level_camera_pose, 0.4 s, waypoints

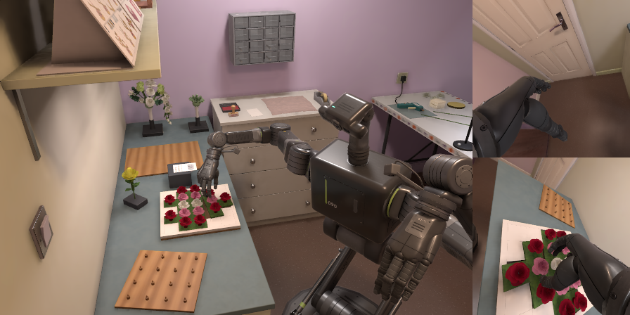R -128 873 1317, 0 100 0, -40 0 -92, 53, tips 15 13 124, 23 80 125, 7 81 125, -10 40 66, -22 39 59. L 303 553 523, 0 100 0, 74 0 67, 96, tips 15 12 123, 21 -106 124, 4 -106 125, -13 -107 122, -28 -104 102. Base. Camera 973, -1 48 88, 100 3 0
R468718579500600500460500408053t500500500i500500500m500500500r500500500l500500500 L576638381500600500574500567096t500500500i500500500m500500500r500500500l500500500 B500500500

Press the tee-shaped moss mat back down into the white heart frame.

R468722579500600500460500408053l500499500
